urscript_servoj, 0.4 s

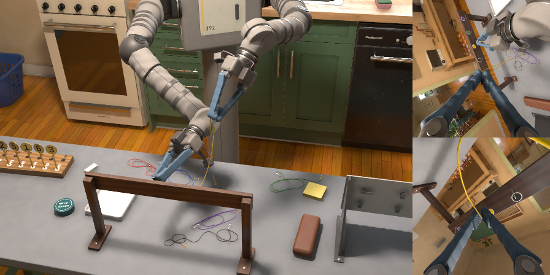R joints 93 21 -122 68 52 -97 -4, 812 -338 1025, 72 -67 -18, 65 58 49, 1. L joints 93 -4 -67 42 102 -69 85, 765 -162 1174, 45 -61 -66, -19 65 -73, 0. Camera 1907 -356 1965, -79 12 -60, 18 98 -5
servoj([1.6169, 0.3751, -2.1282, 1.1935, 0.8994, -1.6996, -0.0693]) # right
rq_move(254) # right
servoj([1.6234, -0.0620, -1.1722, 0.7358, 1.7866, -1.2098, 1.4825]) # left
rq_move(255) # left

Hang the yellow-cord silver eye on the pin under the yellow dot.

servoj([1.6160, 0.3753, -2.1280, 1.1889, 0.8947, -1.6898, -0.0721]) # right
rq_move(255) # right
servoj([1.6155, -0.0655, -1.1838, 0.7330, 1.7868, -1.2062, 1.6268]) # left
